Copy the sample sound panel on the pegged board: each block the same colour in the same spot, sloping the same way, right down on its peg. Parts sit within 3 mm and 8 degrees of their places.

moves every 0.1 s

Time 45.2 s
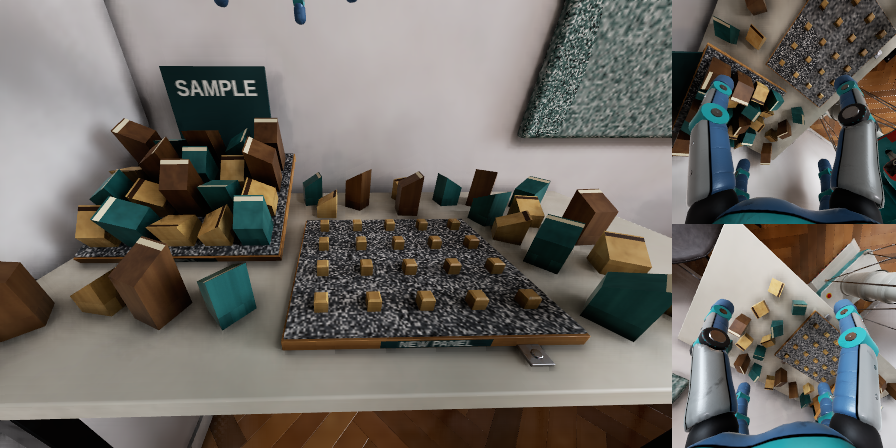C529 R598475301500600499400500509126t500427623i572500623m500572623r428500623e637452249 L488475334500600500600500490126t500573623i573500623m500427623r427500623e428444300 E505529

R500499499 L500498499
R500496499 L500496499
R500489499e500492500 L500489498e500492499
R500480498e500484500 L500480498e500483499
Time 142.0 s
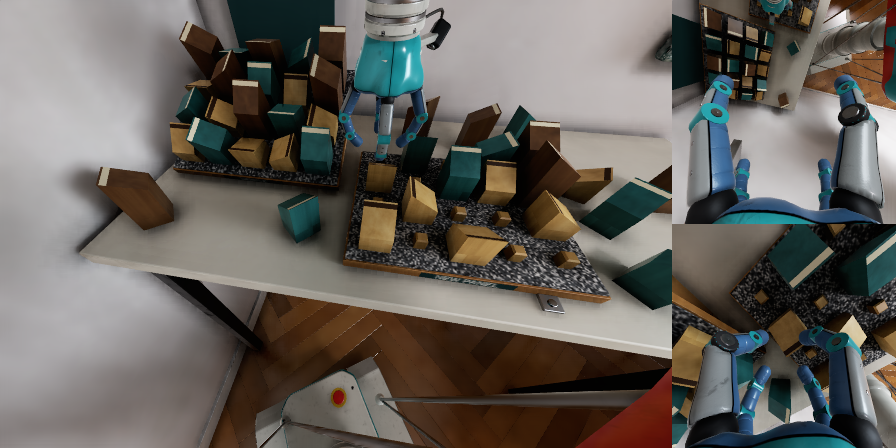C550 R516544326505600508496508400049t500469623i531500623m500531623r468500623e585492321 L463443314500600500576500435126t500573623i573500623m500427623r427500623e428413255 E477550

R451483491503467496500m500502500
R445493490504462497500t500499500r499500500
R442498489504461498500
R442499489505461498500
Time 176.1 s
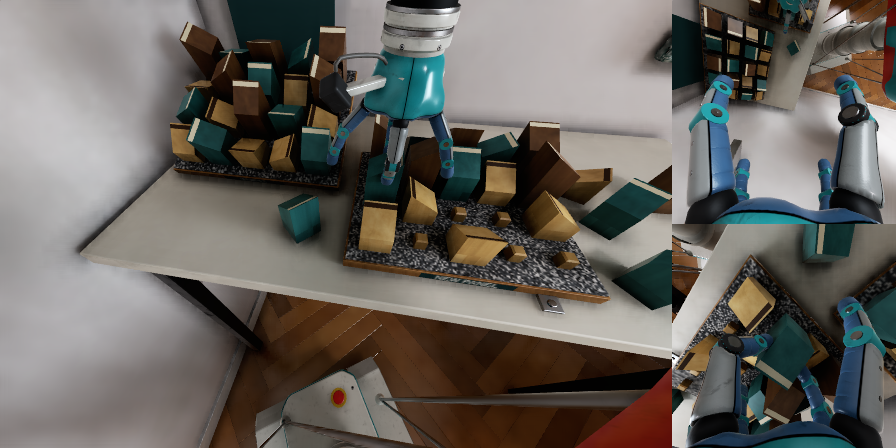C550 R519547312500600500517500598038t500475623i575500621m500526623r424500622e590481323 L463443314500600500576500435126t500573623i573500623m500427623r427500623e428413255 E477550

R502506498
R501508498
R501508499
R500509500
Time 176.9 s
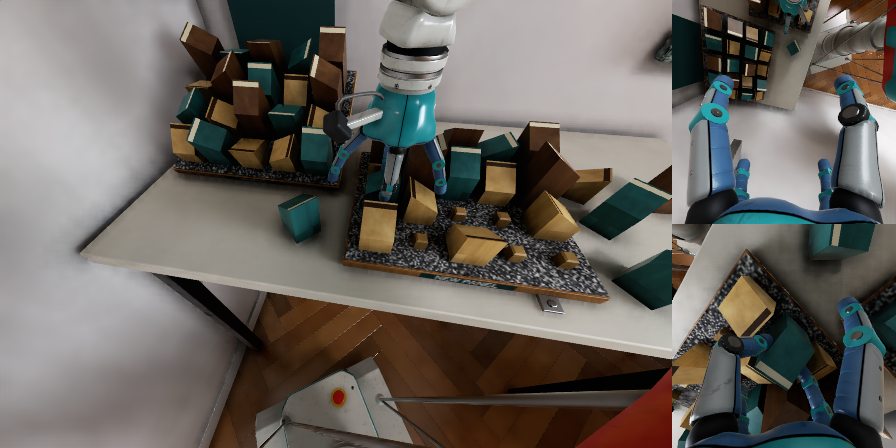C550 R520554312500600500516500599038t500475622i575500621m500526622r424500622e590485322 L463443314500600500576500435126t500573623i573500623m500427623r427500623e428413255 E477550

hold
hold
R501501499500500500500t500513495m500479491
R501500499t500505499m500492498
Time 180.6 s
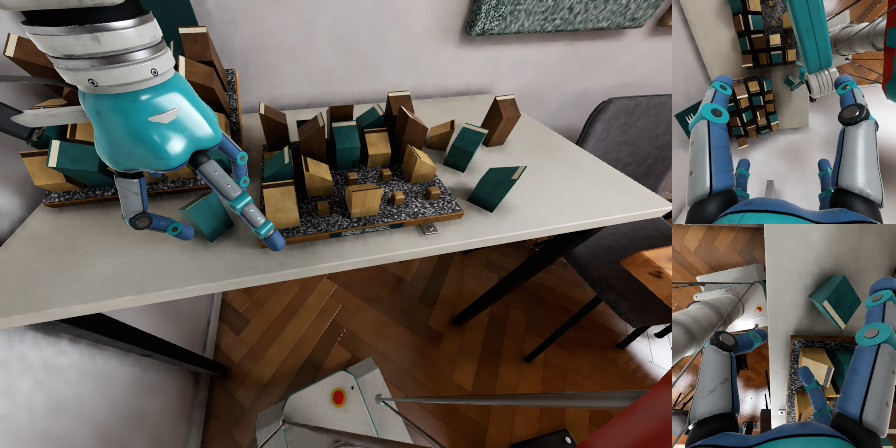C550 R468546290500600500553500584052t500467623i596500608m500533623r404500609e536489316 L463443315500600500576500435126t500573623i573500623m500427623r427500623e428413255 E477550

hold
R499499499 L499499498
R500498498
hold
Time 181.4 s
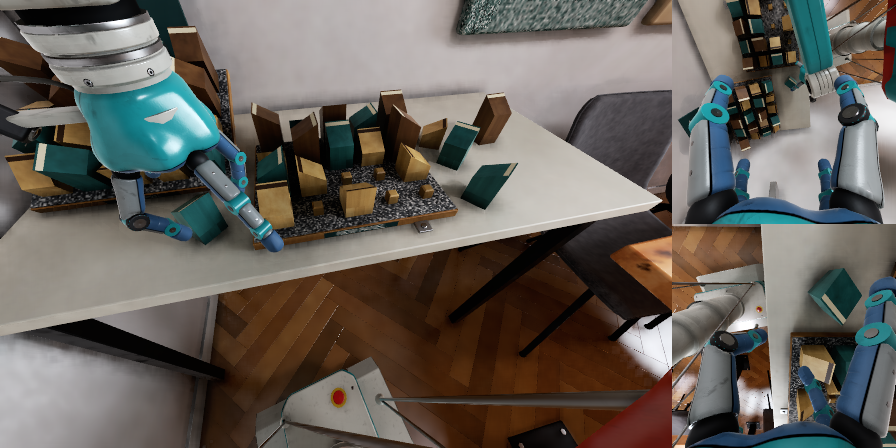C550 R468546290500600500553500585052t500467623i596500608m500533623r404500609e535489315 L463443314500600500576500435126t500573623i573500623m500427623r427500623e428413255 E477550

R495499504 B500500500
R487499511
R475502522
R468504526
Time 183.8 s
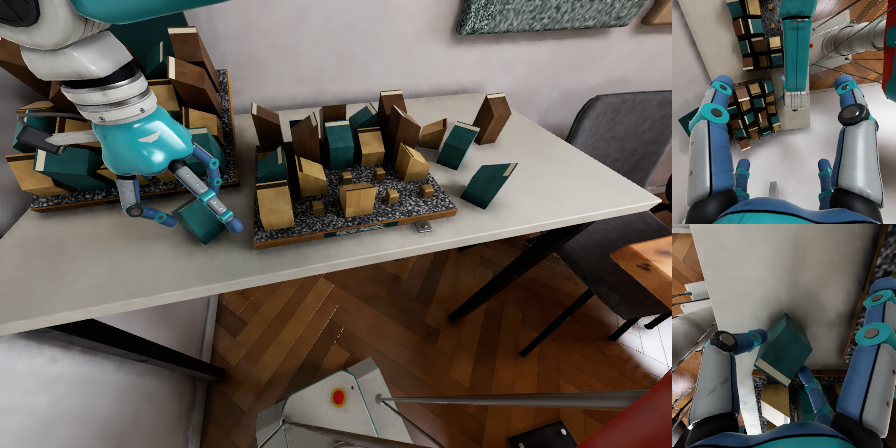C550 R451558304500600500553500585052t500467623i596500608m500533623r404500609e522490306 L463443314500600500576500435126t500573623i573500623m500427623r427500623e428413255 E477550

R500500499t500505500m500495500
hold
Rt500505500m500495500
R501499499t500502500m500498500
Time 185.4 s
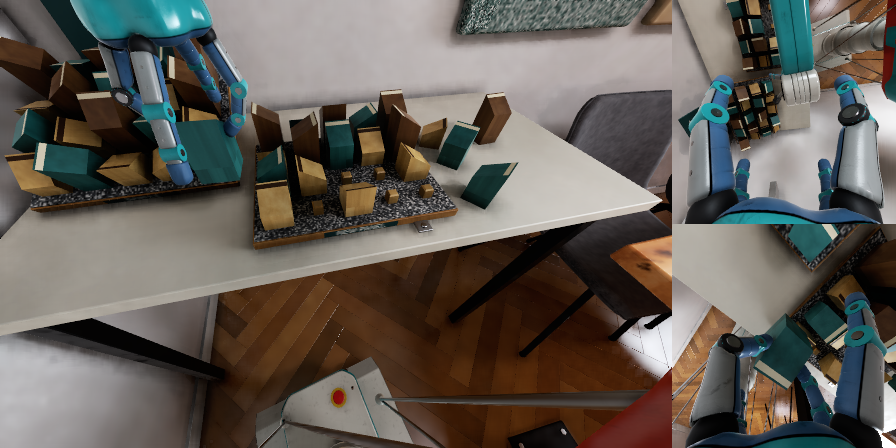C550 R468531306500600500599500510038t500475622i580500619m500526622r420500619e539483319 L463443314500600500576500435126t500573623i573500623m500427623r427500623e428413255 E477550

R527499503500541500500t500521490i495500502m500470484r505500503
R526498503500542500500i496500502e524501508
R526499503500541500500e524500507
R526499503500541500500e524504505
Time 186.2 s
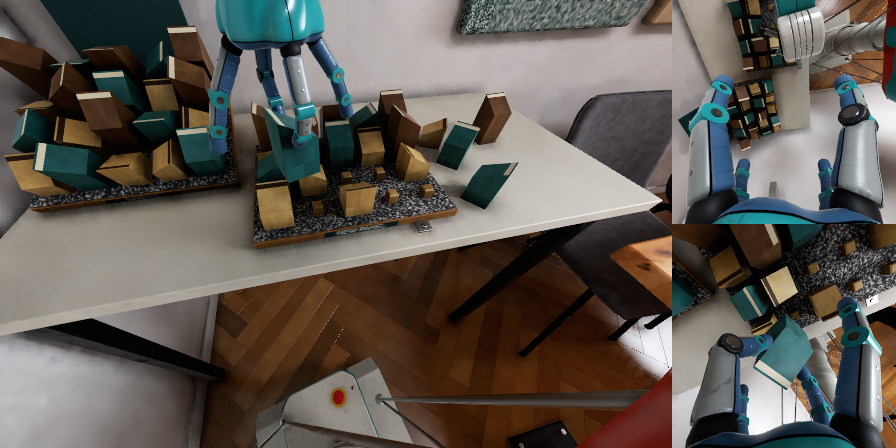C550 R490533309500600500545500411038t500475622i575500622m500526622r424500622e560485324 L463443314500600500576500435126t500573623i573500623m500427623r427500623e428413255 E477550

R516531502500525500500
R510530501500515500500
R504522500500506500500
R501512499
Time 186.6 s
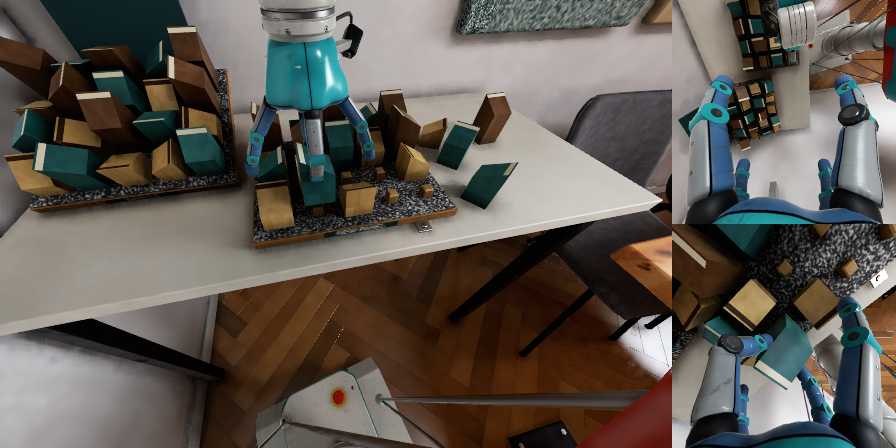C550 R494545310500600500521500402038t500475622i575500622m500526622r424500622e565493322 L463443314500600500576500435126t500573623i573500623m500427623r427500623e428413255 E477550

R500504499
hold
R500499499
hold
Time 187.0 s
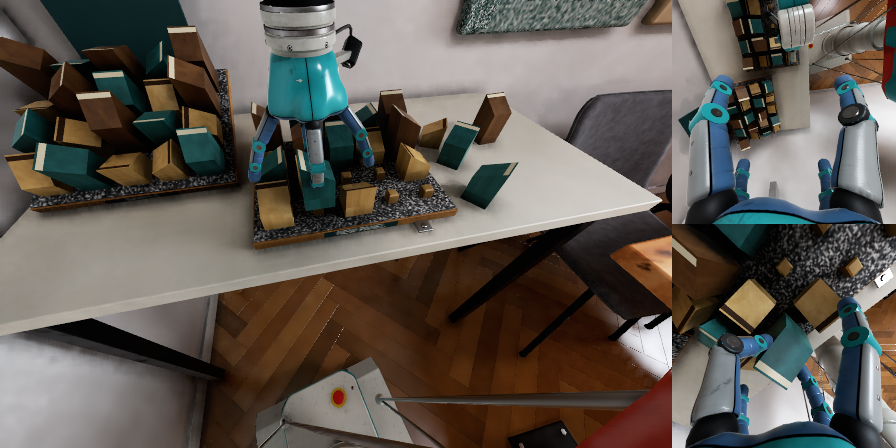C550 R494547310500600500521500402038t500475622i575500622m500526622r424500622e565493322 L463443314500600500576500435126t500573623i573500623m500427623r427500623e428413255 E477550

hold
hold
R500502499
R499505499
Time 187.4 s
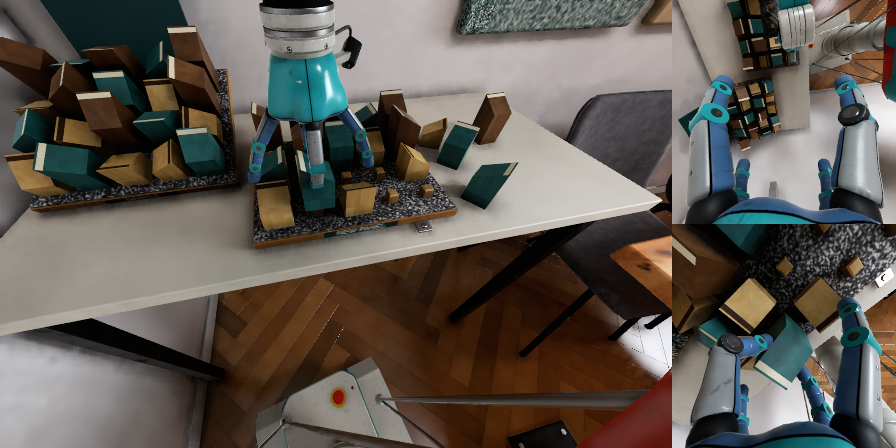C550 R494547310500600500521500402038t500475622i575500622m500526622r424500622e565494322 L463443314500600500576500435126t500573623i573500623m500427623r427500623e428413255 E477550

R499507499
R500507499
R500508499
R500509499
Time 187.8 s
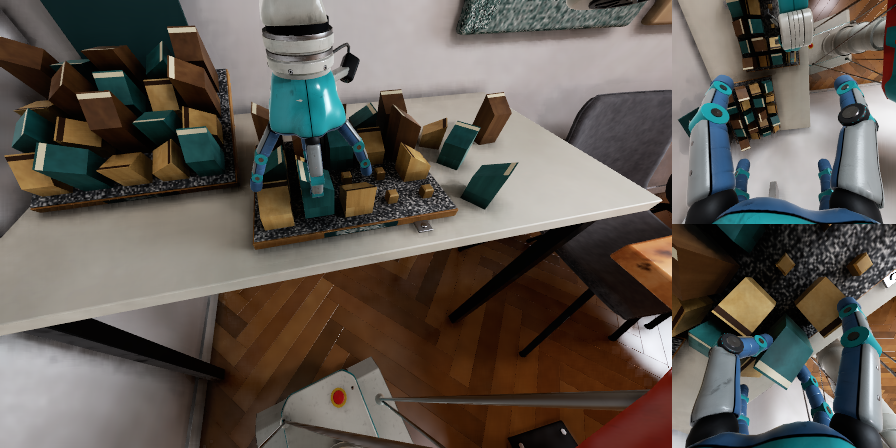C550 R494551310501600500521500402038t500475622i575500622m500526622r424500622e565496321 L463443314500600500576500435126t500573623i573500623m500427623r427500623e428413255 E477550

R500508499
R501505499
R501502499
hold
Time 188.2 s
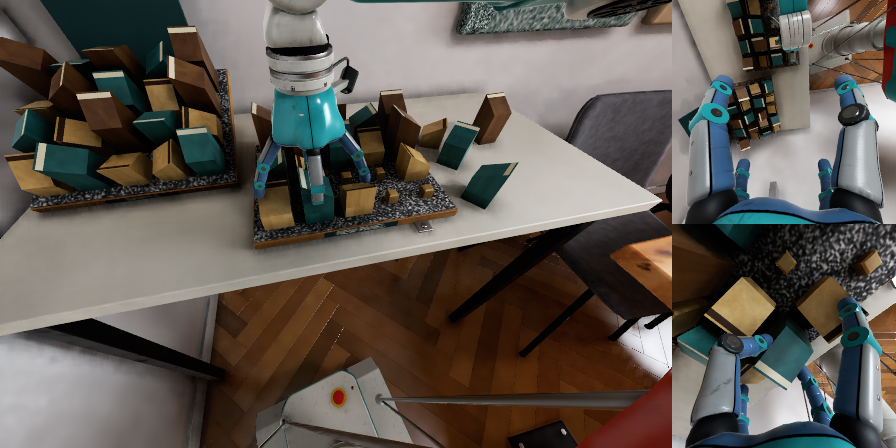C550 R494554310500600500521500402038t500475622i575500622m500526622r424500622e565497321 L463443314500600500576500435126t500573623i573500623m500427623r427500623e428413255 E477550

hold
Rt500511496m500484494
R500499499t500499500m500499500
R500498499t500499500m500501500
R501496499t500498500m500503500
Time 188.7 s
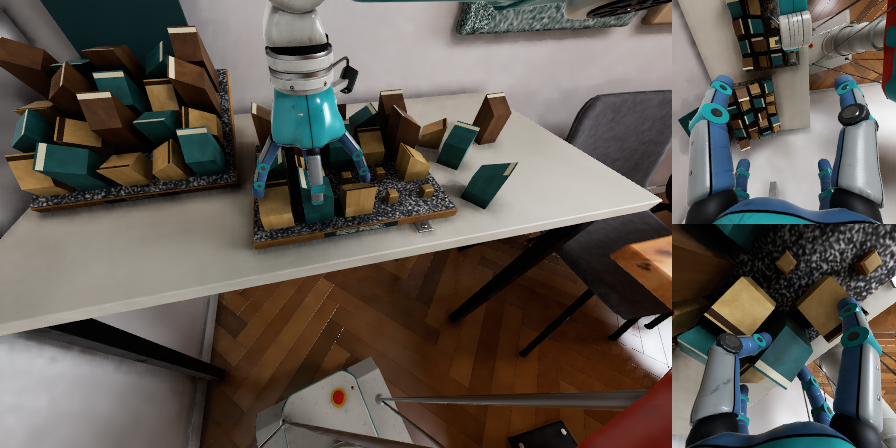C550 R494553310500600500521500402041t500473623i575500622m500527623r424500622e565497321 L463443314500600500576500435126t500573623i573500623m500427623r427500623e428413255 E477550

R501488500t500497500m500503500
R504478502501501500500t500497500m500503500
R512468510500503500500
R523463520500505500500t500498500i510500495m500503500r490500494
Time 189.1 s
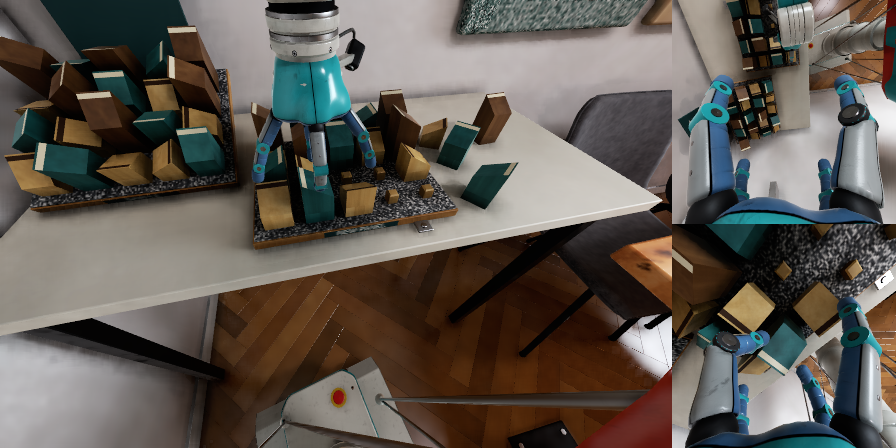C550 R496545312500600500519500402047t500470623i575500622m500530623r424500622e567493322 L463443314500600500576500435126t500573623i573500623m500427623r427500623e428413255 E477550

R535474531500508500500t500498500i512500494r486500491
R544488540500510500500t500498500i512500493r485500491
R548496543500511500500i510500493r489500493
R548497544500511500500i507500494m500501500r493500495
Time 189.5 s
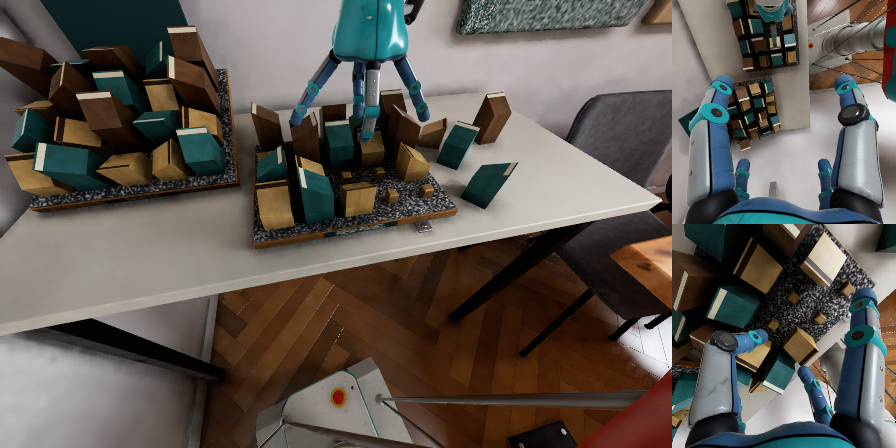C550 R513539328500600500506500400051t500468623i587500615m500532623r409500613e585486323 L463443314500600500576500435126t500573623i573500623m500427623r427500623e428413255 E477550

R548498544500511500500i508500493r495500496
R548499544500511500500i506500495
R549499545500511500500i504500497r497500497
R548499543500511500500
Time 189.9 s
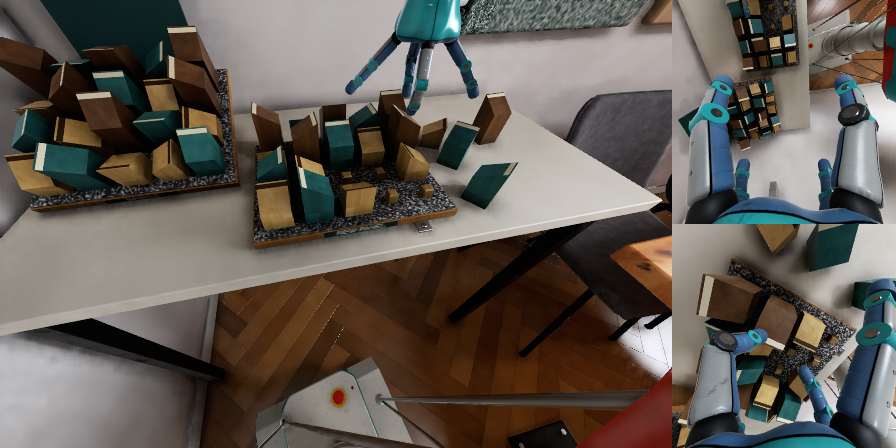C550 R534539347500600500489500401052t500467623i595500609m500533623r404500609e600482319 L463443314500600500576500435126t500573623i573500623m500427623r427500623e428413255 E477550

R548498543501511500500i501500499
R546499542501511500500
R539504536500509500500r498500498
R530511527500507500500r498500498
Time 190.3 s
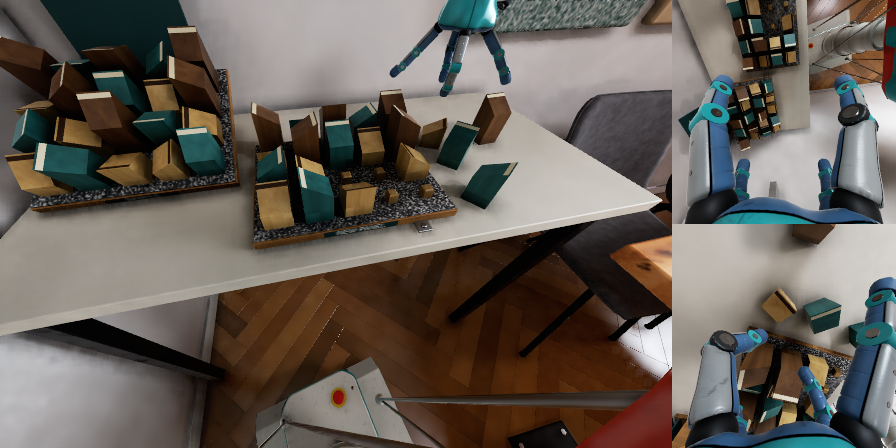C550 R553540365500600500474500403052t500467623i596500608m500533623r407500612e606479317 L463443314500600500576500435126t500573623i573500623m500427623r427500623e428413255 E477550

R516524515501504500500r498500498
R507535506r498500498
R502533501r498500498
R500522500r498500498
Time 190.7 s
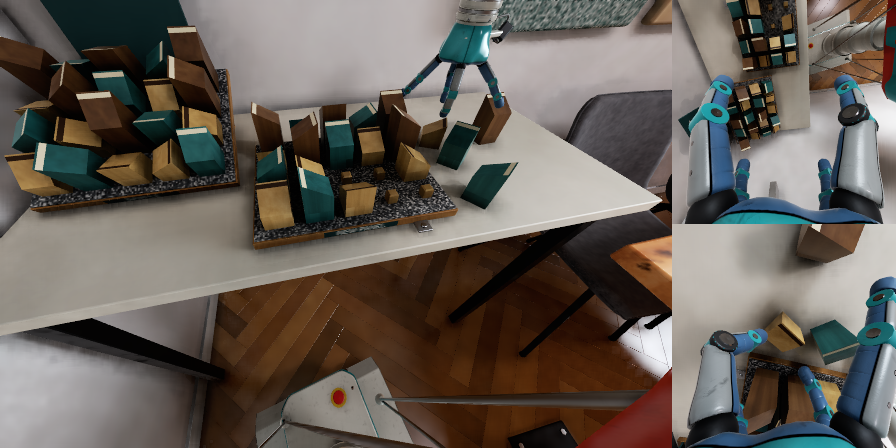C550 R557552369500600500471500404052t500467623i596500608m500533623r409500613e604485316 L463443314500600500576500435126t500573623i573500623m500427623r427500623e428413255 E477550

R500510499
R500503499
R500500499r496500497
hold
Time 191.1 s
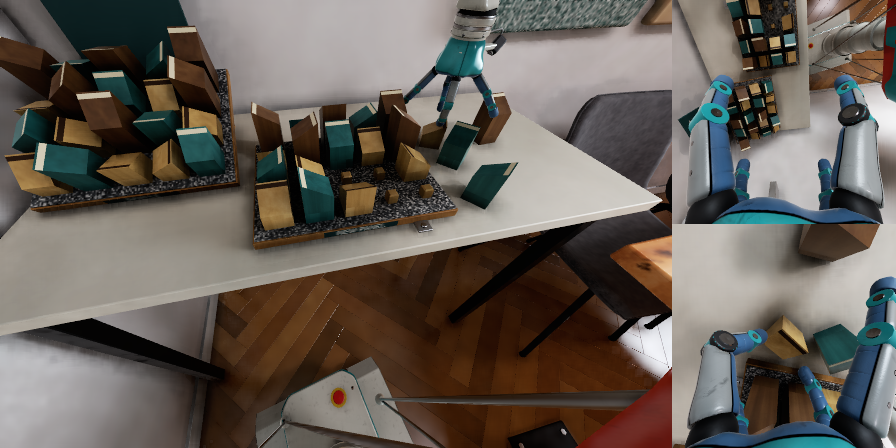C550 R557556370500600500471500404052t500467623i596500608m500533623r410500614e604486316 L463443314500600500576500435126t500573623i573500623m500427623r427500623e428413255 E477550

R500499499
Rr497500497
Rr497500497
Rr497500497
R500500499r498500498
R500505499
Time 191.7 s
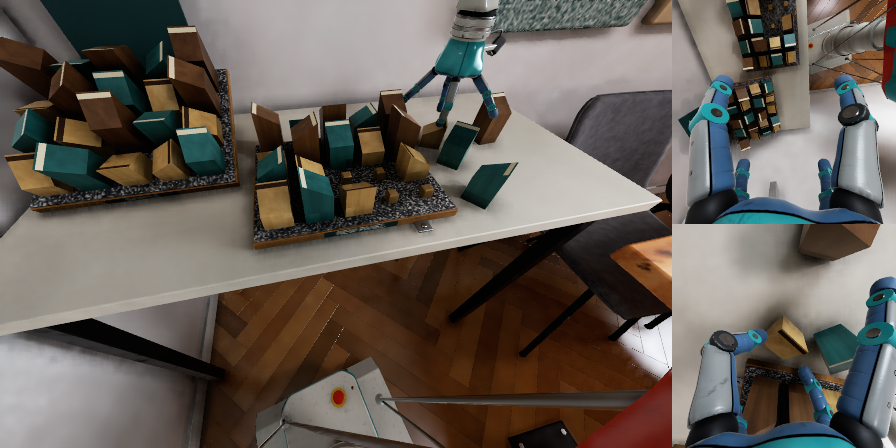C550 R557556369500600500471500404052t500467623i596500608m500533623r407500612e604487316 L463443314500600500576500435126t500573623i573500623m500427623r427500623e428413255 E477550

R500511498
R500514499r498500498
R500514499r498500498
R500508499r498500498
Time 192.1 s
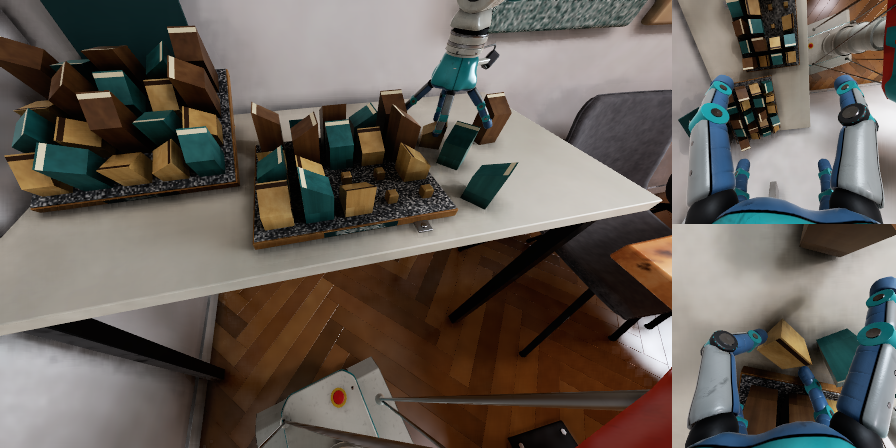C550 R557562369500600500471500404052t500467623i596500608m500533623r409500613e602489316 L463443314500600500576500435126t500573623i573500623m500427623r427500623e428413255 E477550

hold
hold
R500499500t500503500m500497500r494500495
Rt500504500m500496500
R500500499
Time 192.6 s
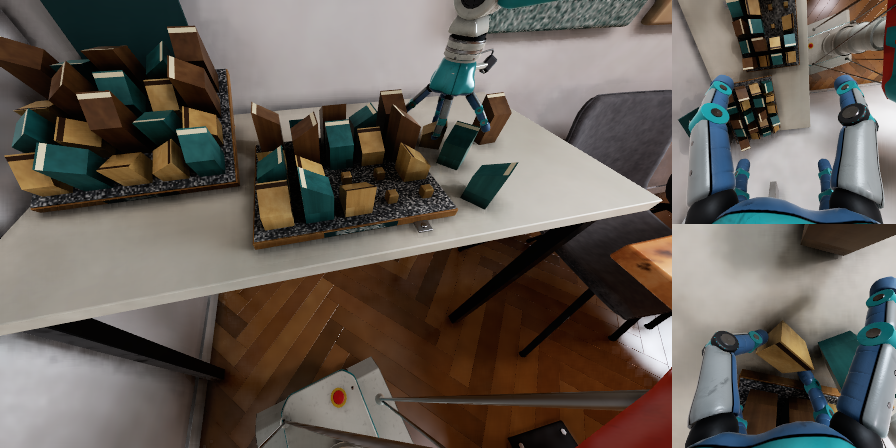C550 R557563369500600500471500404049t500469623i596500608m500531623r407500611e602490316 L463443314500600500576500435126t500573623i573500623m500427623r427500623e428413255 E477550

Rt500504500m500496500
Rt500504500m500496500
Rt500504500
Rt500504499i500500501m500494499
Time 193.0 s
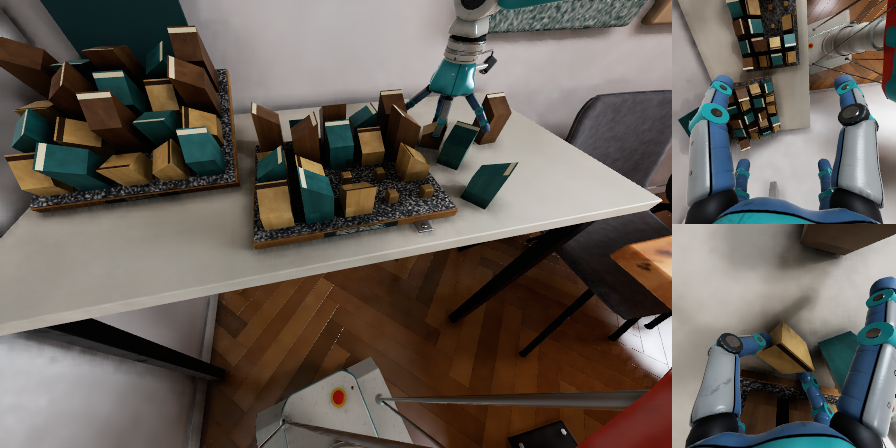C550 R557563369500600500471500404042t500473623i596500608m500528623r404500609e602490316 L463443314500600500576500435126t500573623i573500623m500427623r427500623e428413255 E477550

R500495500t500516493i498500502m500477490r502500502
R501484499t500525486i495500504m500464478r505500504
R500469499t500526486i495500504m500464478r507500506
R500453498t500525487i495500504m500465479
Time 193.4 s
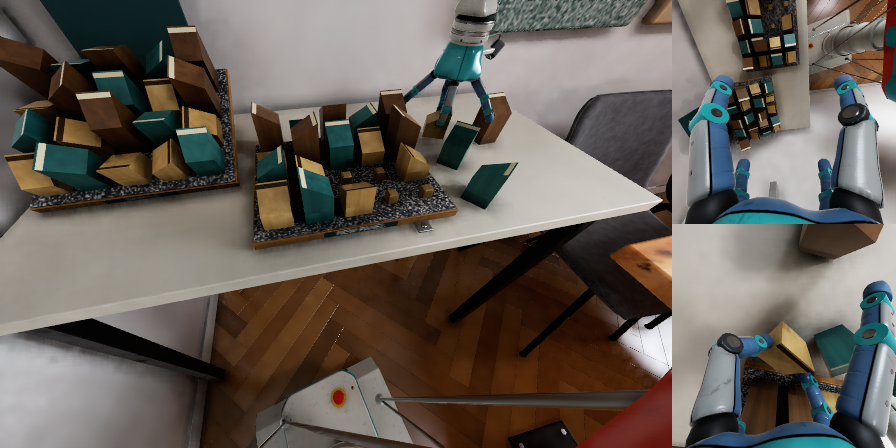C550 R557555369500600501471501404038t500475622i592500611m500526622r409500613e604487316 L463443314500600500576500435126t500573623i573500623m500427623r427500623e428413255 E477550

R498442495500499500500i495500504m500466480r505500504
R492442484499495500500t500524488i495500504r505500504
R484449471499492500500t500523488i494500504m500467481
R475468456500488500500i494500504r503500502
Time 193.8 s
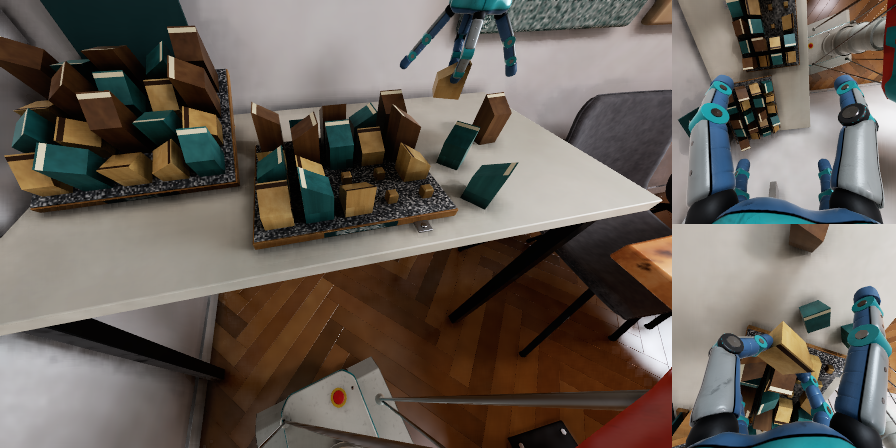C550 R552532361500600501479501402038t500475622i587500616m500526622r414500617e608477316 L463443314500600500576500435126t500573623i573500623m500427623r427500623e428413255 E477550

R467485444500485500500
R464497438499483499500t500523489i494500503
R463500437499483499500i494500503r502500501
R464507439500483500500i494500503
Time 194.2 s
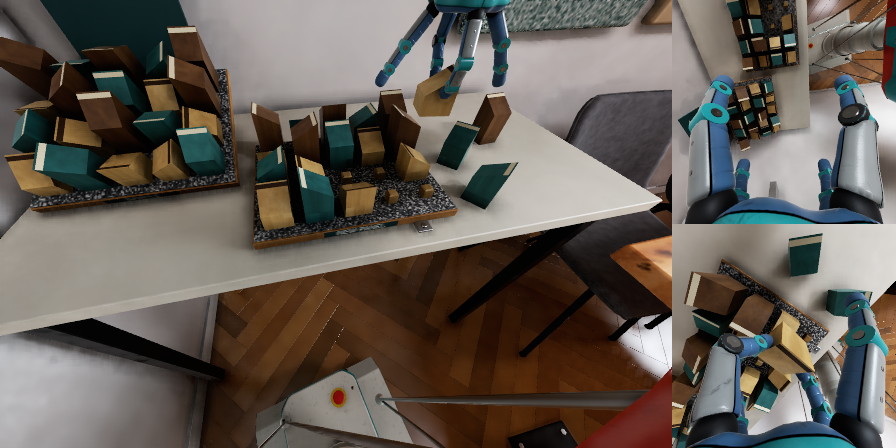C550 R537531335501600501503501400038t500475622i580500619m500526622r416500618e607477316 L463443314500600500576500435126t500573623i573500623m500427623r427500623e428413255 E477550

R465516442500484500500i495500503m500468482r502500501
R473532454499487500500t500522489i496500502r503500502
R481544468499491500500m500469483r503500502
R491539484500496501500t500521489
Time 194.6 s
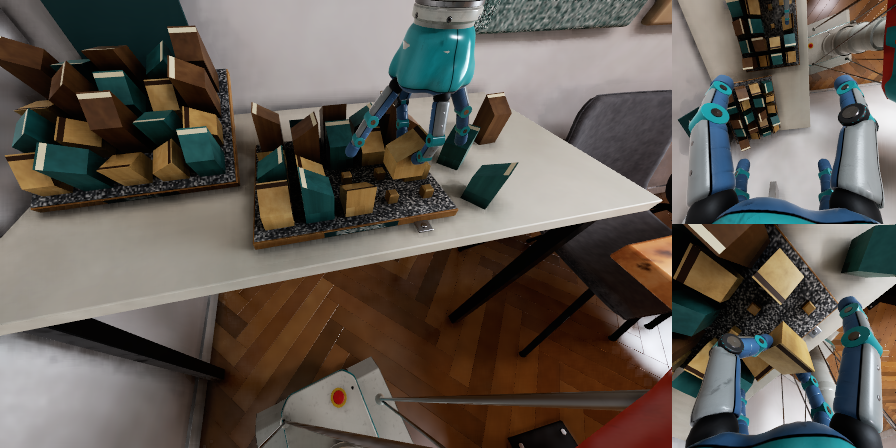C550 R526546317501600500520500402038t500475622i576500622m500526622r419500620e599487318 L463443314500600500576500435126t500573623i573500623m500427623r427500623e428413255 E477550

R497527494r501500500
R500513499r499500499
R500505499
Rr502500501
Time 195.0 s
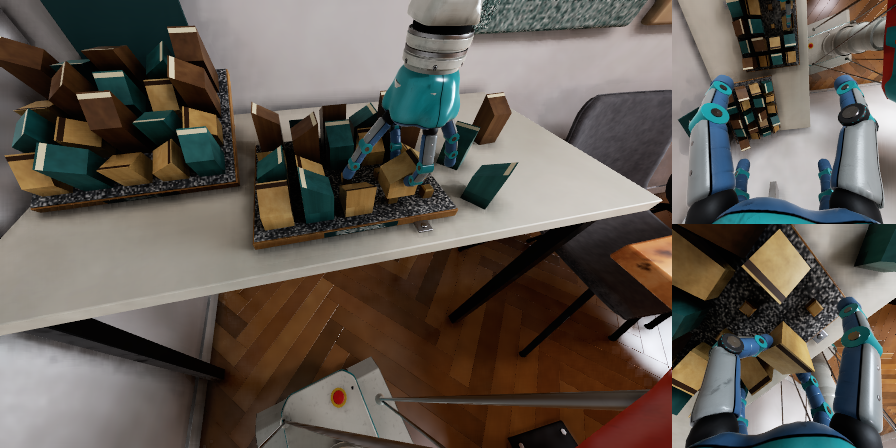C550 R526551317500600500521500402038t500475622i575500622m500526622r419500619e598492317 L463443314500600500576500435126t500573623i573500623m500427623r427500623e428413255 E477550

hold
hold
Ri512500493r489500492
Ri517500490r487500491
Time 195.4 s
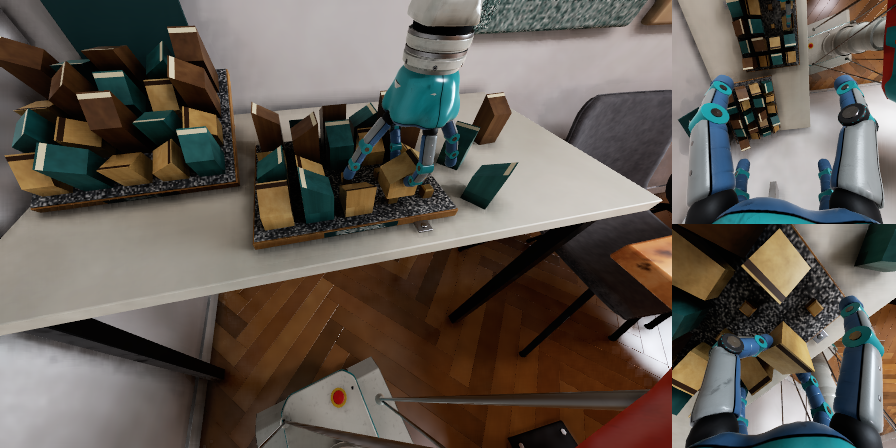C550 R526551317500600500520500402038t500475622i580500620m500526622r417500618e598492317 L463443314500600500576500435126t500573623i573500623m500427623r427500623e428413255 E477550

Ri517500490r486500491
Ri515500489r488500490
Ri509500492r492500493
hold
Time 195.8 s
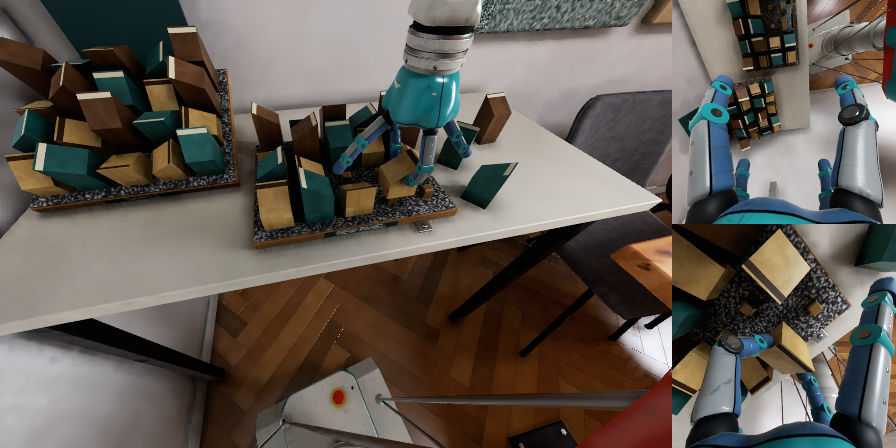C550 R526551317500600500520500402038t500475622i597500608m500526622r404500608e598492317 L463443314500600500576500435126t500573623i573500623m500427623r427500623e428413255 E477550

Ri503500496
Ri505500495
hold
hold
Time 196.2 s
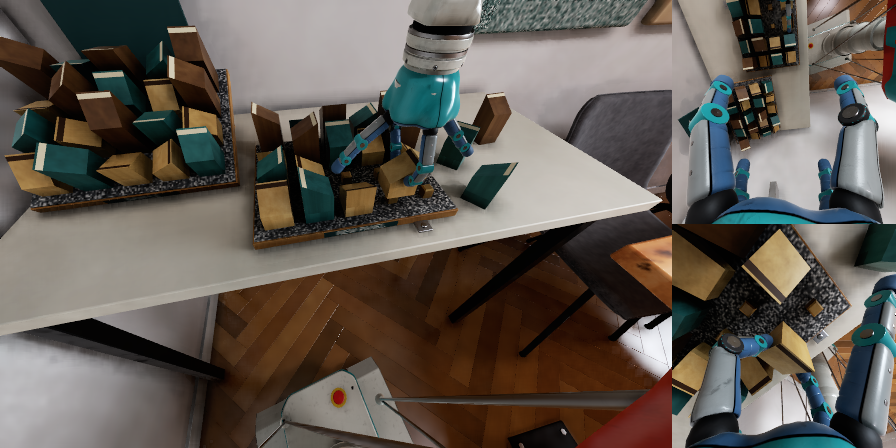C550 R526551317500600500520500402038t500475622i599500606m500526622r403500607e598492317 L463443314500600500576500435126t500573623i573500623m500427623r427500623e428413255 E477550

R499503499500499500500
R498506499
R499508499
R500508500
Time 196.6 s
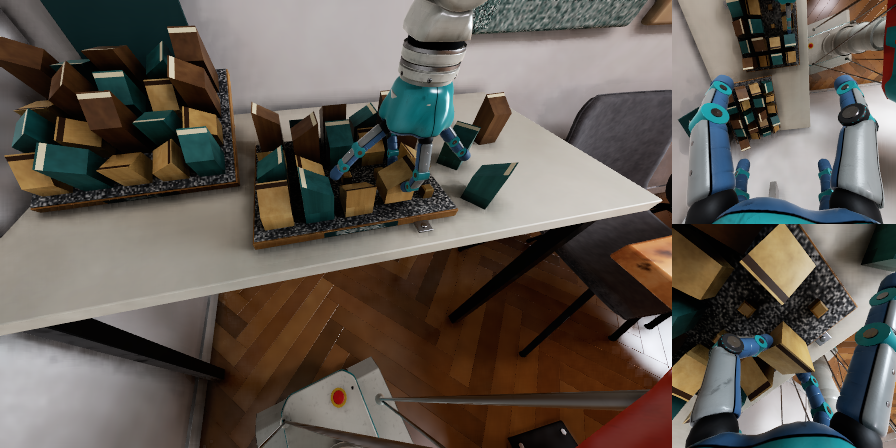C550 R525554317500600500521500402038t500475622i601500604m500526622r403500607e598494316 L463443314500600500576500435126t500573623i573500623m500427623r427500623e428413255 E477550

R500509500
R500509499
R500507499
R500505499
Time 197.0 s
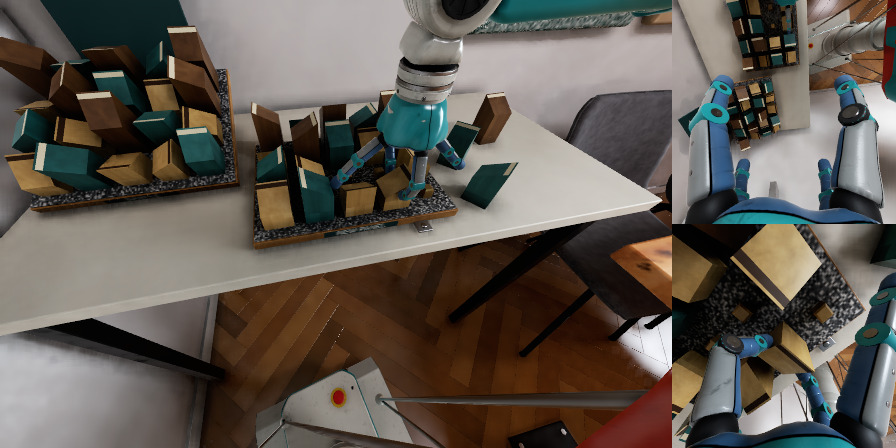C550 R525558317500600500521500402038t500475622i601500604m500526622r402500607e597496316 L463443314500600500576500435126t500573623i573500623m500427623r427500623e428413255 E477550

hold
R501501499i499500501
Rr499500499
hold
Rt500516493m500476489
R500500499t500506498i501500499m500491497r499500500
Rt500499500m500501500r501500500
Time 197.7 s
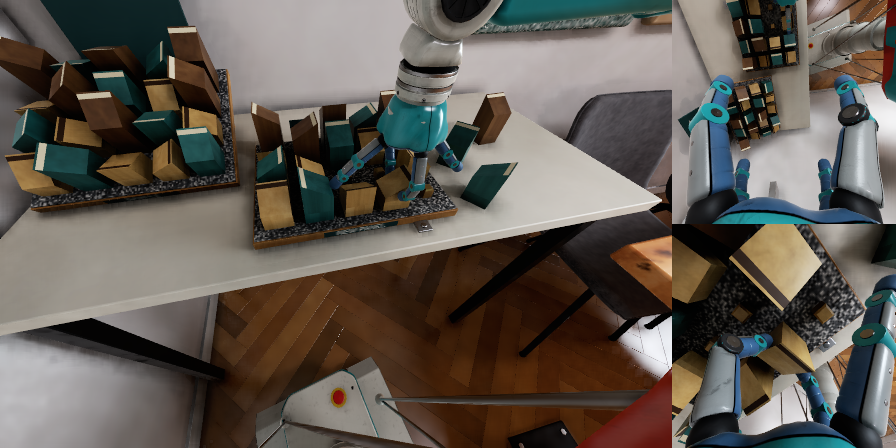C550 R525558317500600500521500402040t500474622i599500606m500527622r402500606e597496316 L463443314500600500576500435126t500573623i573500623m500427623r427500623e428413255 E477550

R500499499t500498500m500502500r501500500
R500497499t500497500m500503500
R501490499t500496500m500503500r499500499
R501479500t500487500i499500501m500512500r498500499
R506464505500504500500t500480501i498500502m500520501r499500500
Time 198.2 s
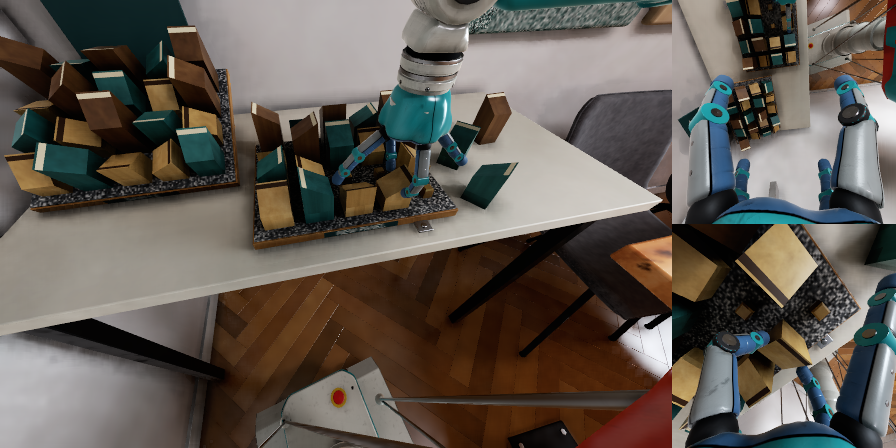C550 R526554317500600500521500402050t500468623i599500605m500531623r404500608e598494316 L463443314500600500576500435126t500573623i573500623m500427623r427500623e428413255 E477550

R514455511500509500500t500476501m500524501r500500501
R526463522500517500500t500483500i498500502e524471498
R537478532500524500500
R544489539500529500500
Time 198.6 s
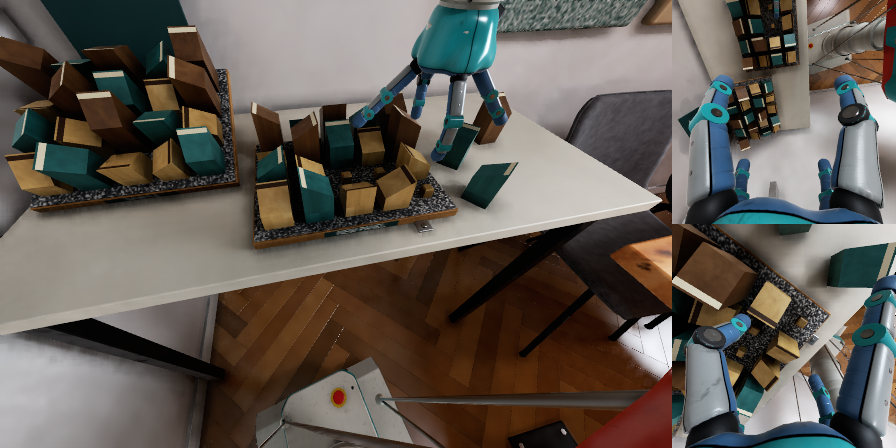C550 R536540326500600501498501400095t500445623i597500607m500554624r403500608e607483315 L463443314500600500576500435126t500573623i573500623m500427623r427500623e428413255 E477550

R546496541500531500500i499500501
R546499541500531500500
R545502539500530501500
R538512533500525500500
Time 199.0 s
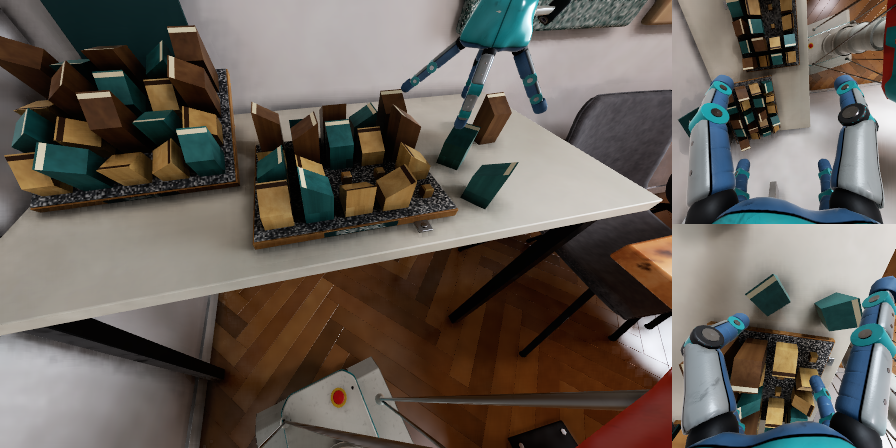C550 R555540344500600500454500411097t500445623i597500608m500555624r404500609e618478309 L463443314500600500576500435126t500573623i573500623m500427623r427500623e428413255 E477550

R528521525500518500500
R514523513500510500500
R506518505
R501510500
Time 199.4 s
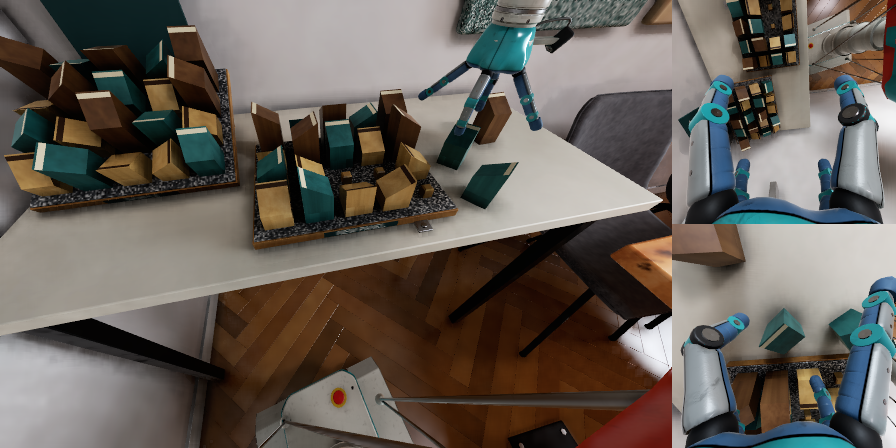C550 R563549351500600499439499421097t500445623i596500608m500555624r404500609e619481308 L463443314500600500576500435126t500573623i573500623m500427623r427500623e428413255 E477550

R500503499
R500500499
hold
hold
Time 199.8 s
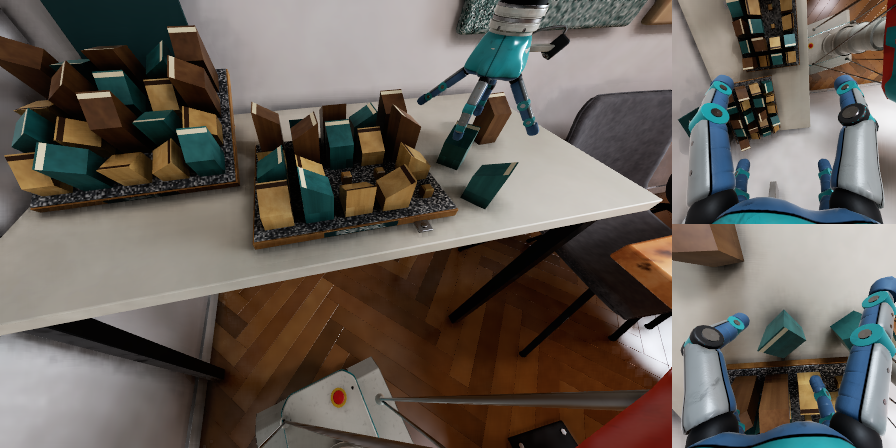C550 R563551351500600500439500421097t500445623i596500608m500555624r404500609e619482308 L463443314500600500576500435126t500573623i573500623m500427623r427500623e428413255 E477550

hold
R500501500t500509500m500493499
R499503500t500513500m500489499
R499509499m500489500
R500515499t500507500m500488500
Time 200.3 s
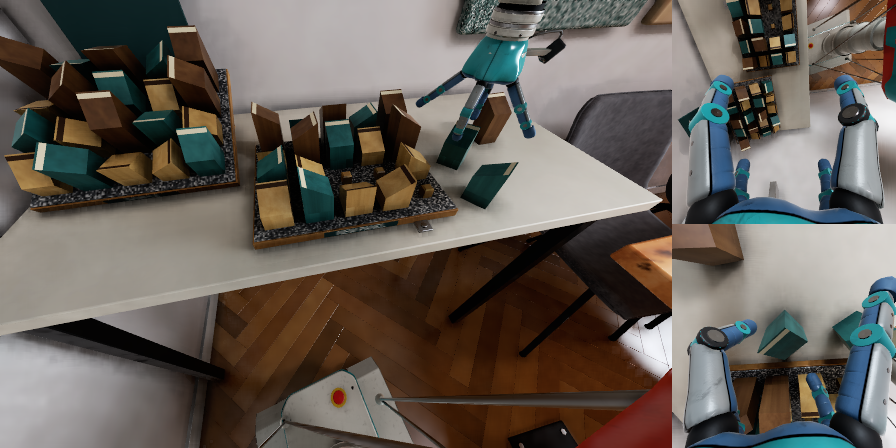C550 R562553351500600500439500421078t500455623i596500608m500547623r404500609e618483308 L463443314500600500576500435126t500573623i573500623m500427623r427500623e428413255 E477550

R501521499m500488500
R501522500t500503500m500489500
R500513500t500509500m500495500
R500503499t500505500m500496500
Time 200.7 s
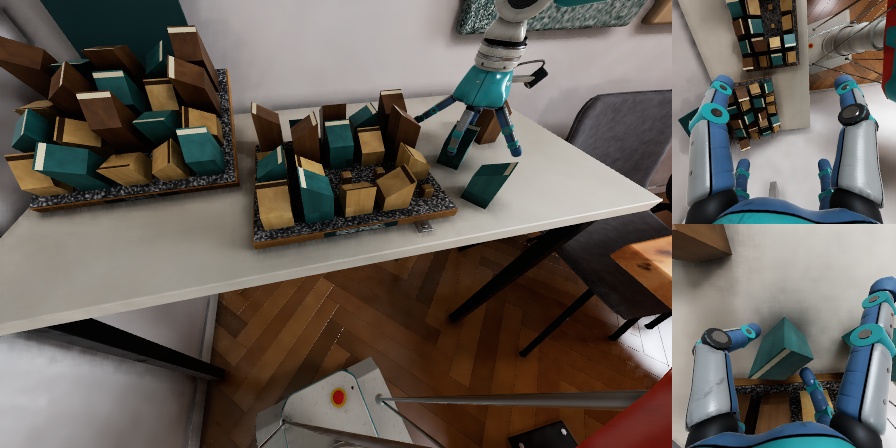C550 R563561351500600500439500421062t500460623i596500608m500535623r404500609e617487308 L463443314500600500576500435126t500573623i573500623m500427623r427500623e428413255 E477550

R500499499t500505500
Rm500496499
Rt500503500m500497500
Rt500511500m500496500
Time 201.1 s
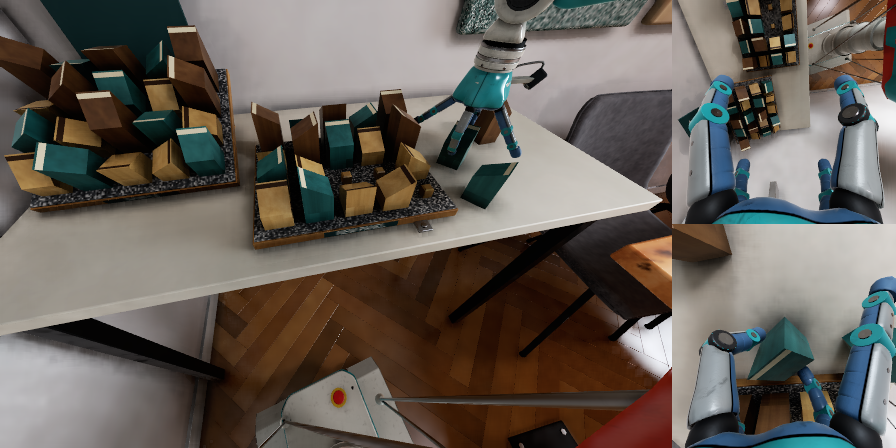C550 R563561351500600500439500421053t500466623i596500608m500532623r404500609e617487308 L463443314500600500576500435126t500573623i573500623m500427623r427500623e428413255 E477550

R500500499m500496501
Rt500505500m500496500
Rm500495500
Rt500505498m500493498
Rt500515494i497500502m500480492r502500502
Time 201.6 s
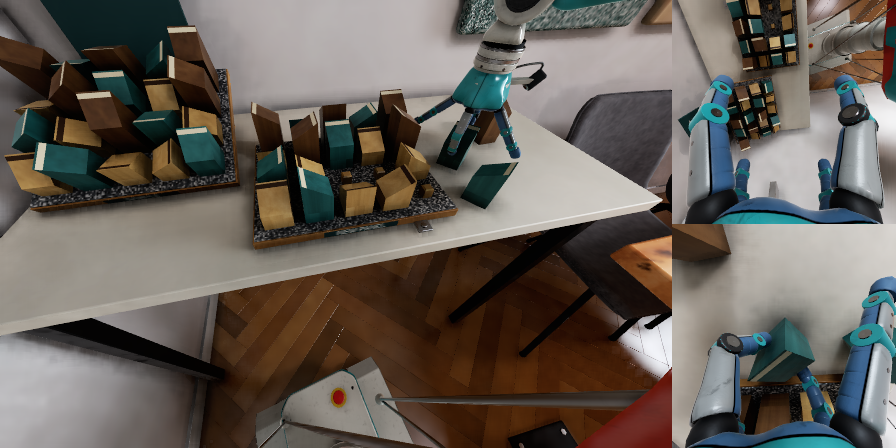C550 R563562351500600500439500421041t500474623i596500608m500528623r404500609e617487308 L463443314500600500576500435126t500573623i573500623m500427623r427500623e428413255 E477550

Rt500524489i495500504m500470484r505500504
R501496500t500524488i495500505m500468482r507500505
R500487499i495500504r506500505
R499475498t500521490i495500504m500470485r505500504
